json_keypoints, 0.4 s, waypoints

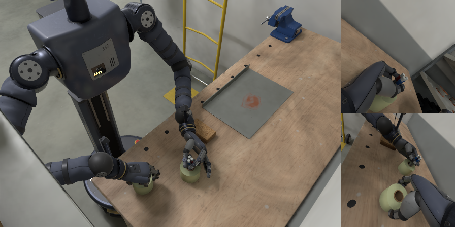R 439 -136 50, 0 0 -100, 49 87 0, 69, tips 15 6 124, 24 90 125, 6 90 125, -10 42 57, -22 41 52. L 539 5 90, 33 -94 -14, -94 -33 0, 0, tips 19 -38 124, 21 -54 125, 6 -34 78, -14 -121 116, -31 -112 97. Camera 823 -350 933, -46 44 -77, 71 70 -2
{"right": {"points": [438.9, -136.2, 170.3, 416.9, -174.7, 50.3, 460.3, -96.8, 50.4], "thumb": [15.1, 5.8, 124.2], "index": [24.2, 89.8, 125.2], "middle": [6.1, 90.2, 124.9], "ring": [-10.0, 41.7, 56.8], "little": [-21.8, 41.0, 52.3]}, "left": {"points": [500.1, 117.5, 106.7, 529.7, 2.0, 90.4, 548.6, 8.5, 90.5], "thumb": [18.6, -37.7, 124.3], "index": [20.6, -54.3, 124.9], "middle": [5.6, -33.8, 78.0], "ring": [-14.2, -120.9, 116.0], "little": [-31.4, -111.7, 97.3]}}

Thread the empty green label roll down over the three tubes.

{"right": {"points": [439.1, -134.3, 168.2, 420.7, -166.3, 48.1, 456.8, -101.4, 48.3], "thumb": [16.1, 29.3, 122.0], "index": [22.9, 77.9, 125.0], "middle": [6.2, 80.5, 124.0], "ring": [-10.0, 41.9, 56.1], "little": [-21.8, 42.0, 51.3]}, "left": {"points": [500.1, 119.2, 109.7, 529.6, 3.6, 93.4, 548.8, 10.3, 93.5], "thumb": [18.3, -37.3, 124.7], "index": [20.7, -54.9, 124.9], "middle": [5.7, -33.9, 78.1], "little": [-31.3, -112.0, 97.0]}}
